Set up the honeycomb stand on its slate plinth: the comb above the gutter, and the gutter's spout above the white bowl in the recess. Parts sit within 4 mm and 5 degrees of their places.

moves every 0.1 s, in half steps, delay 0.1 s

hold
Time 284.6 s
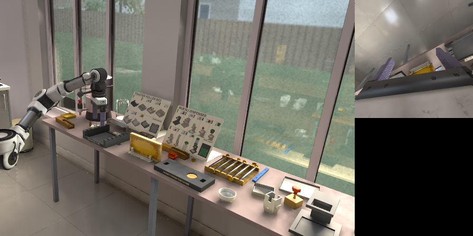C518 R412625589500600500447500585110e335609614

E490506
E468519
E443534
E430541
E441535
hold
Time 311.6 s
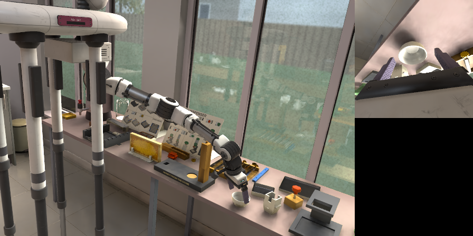C518 R581673521533594513462500592103e495596571

R511528504
R507516502
R503508500
hold
hold
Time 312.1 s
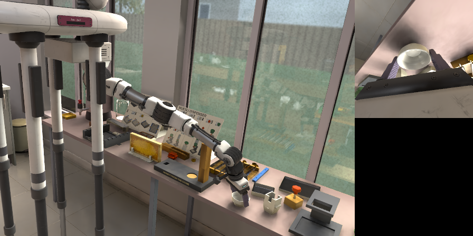C518 R584679522533594513462500592078e492598562

R500498503500500500494
R500488503
R501466504
R498442507e522468553
R495416516e528454577
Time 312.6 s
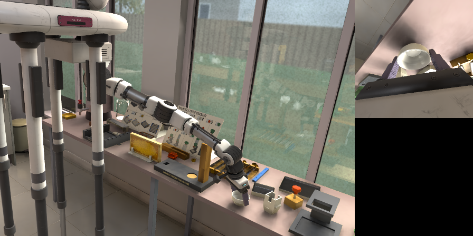C518 R584675523533594513462500592077e495595569

R488400527
R479388538
R473386548e512444606
R465386556500500500500
R459392561
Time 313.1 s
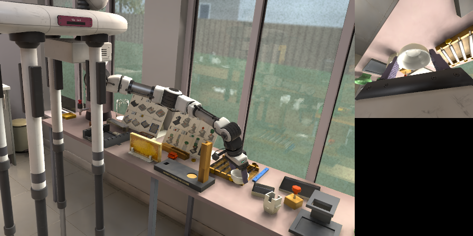C518 R580652530533594513462500592077e500585589

R452398566500500500500
R447402570e485450599
R441410575e476454601
R433418578e472456599
R427430580500500500500e460468603
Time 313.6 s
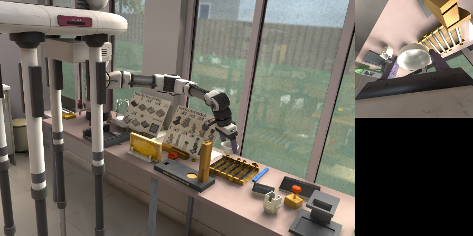C518 R567627547533593513462501593077e497573615

R420446580500504500500e453474600
R418462577500510500500
R416484571501520502500
R422508559501530502500e436512591
R428534547501540502500e436520581
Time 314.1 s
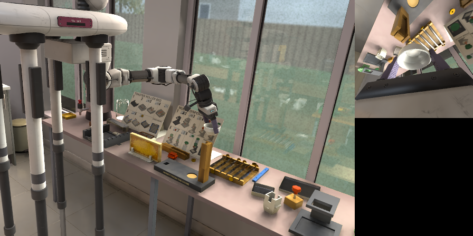C518 R545616568534593510471500596077e481569645

R439562529501544502500
R449584516501544502500
R466600501501538502500e466552528
R477610490500530500500e480554510
R489616478500518500500e497556492
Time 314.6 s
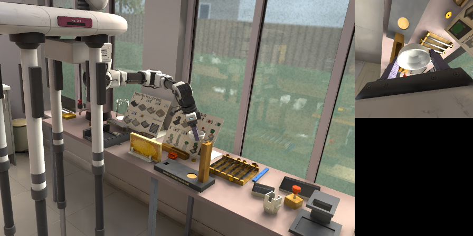C518 R533632574535594499504500600077e471578655

R498616474e508556481
R505608474500502500500
R508596477
R507574482
R505554486e507528482
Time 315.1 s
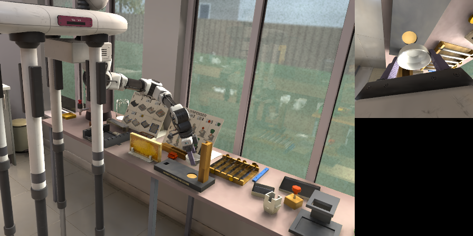C518 R532661568535594496513499599077e472592651

R504534492e506514488
R502518496
R500506500
hold
hold
